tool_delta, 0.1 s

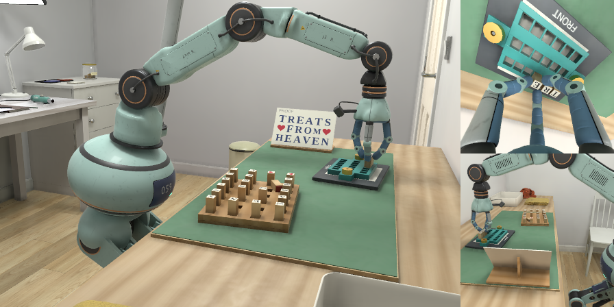R 371 276 1128, 2 100 1, 42 -2 91, 19, tips 0 -17 146, 15 8 147, -15 9 147. Base. Camera 345, 1 24 97, 100 -3 0

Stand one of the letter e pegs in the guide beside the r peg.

R500500500500500500505t500497500i502502500m498501500
